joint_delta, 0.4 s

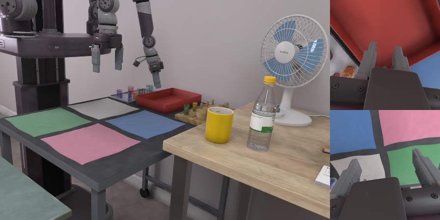R joints -31 20 20 113 0 28 31, 349 -13 245, 0 0 -100, 0 -100 0, 94. L joints 48 -9 93 83 -8 -1 9, 254 400 109, 17 18 -97, 74 -67 1, 31. Torso joints 820. Base. Camera 1158 -701 421, -58 76 -30, 78 62 7

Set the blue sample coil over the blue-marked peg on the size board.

R500481532481499505501500 L544461493602578449421500 B500500500
